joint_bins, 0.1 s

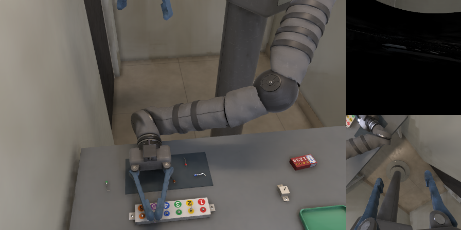R joints 115 19 -97 108 -98 101 -152, 416 0 313, 0 0 -100, 45 -89 0, 124. L joints 52 25 -88 70 35 -133 -14, 649 363 44, 51 85 -12, -86 51 0, 0. Camera 806 644 639, -44 -58 -69, -80 60 0

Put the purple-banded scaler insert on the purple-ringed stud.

128 128 128 128 128 128 128 255 128 128 128 129 129 126 127 0
